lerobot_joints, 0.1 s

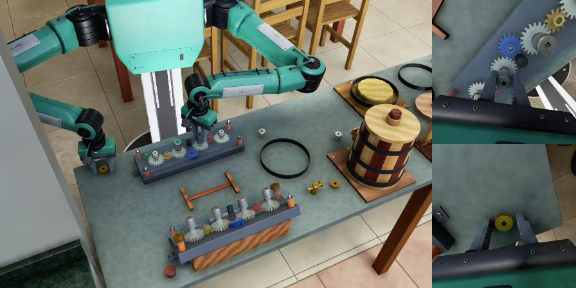R joints 90 58 -107 123 -100 76 -110, 463 -258 16, 1 0 -100, -5 -100 0, 43. L joints 78 32 -83 121 82 -96 43, 450 77 82, -1 0 -100, -70 -71 0, 24. Torso joints 585. Base. Camera 1423 -74 1092, -67 14 -73, 21 98 -1
{"right_j1.pos": 89.9, "right_j2.pos": 57.8, "right_j3.pos": -106.8, "right_j4.pos": 123.5, "right_j5.pos": -100.2, "right_j6.pos": 76.0, "right_j7.pos": -110.3, "right_grip.pos": 39, "left_j1.pos": 78.4, "left_j2.pos": 31.9, "left_j3.pos": -82.9, "left_j4.pos": 120.7, "left_j5.pos": 82.1, "left_j6.pos": -95.9, "left_j7.pos": 43.0, "left_grip.pos": 22, "t1.pos": 585.2, "forward.pos": 0.0, "left.pos": 0.0, "turn_left.pos": 0.0}

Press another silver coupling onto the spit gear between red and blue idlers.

{"right_j1.pos": 89.9, "right_j2.pos": 57.8, "right_j3.pos": -106.8, "right_j4.pos": 123.4, "right_j5.pos": -100.2, "right_j6.pos": 76.0, "right_j7.pos": -110.3, "right_grip.pos": 39, "left_j1.pos": 78.4, "left_j2.pos": 32.0, "left_j3.pos": -82.9, "left_j4.pos": 120.6, "left_j5.pos": 82.1, "left_j6.pos": -95.9, "left_j7.pos": 42.9, "left_grip.pos": 39, "t1.pos": 585.1, "forward.pos": 0.0, "left.pos": 0.0, "turn_left.pos": 0.0}
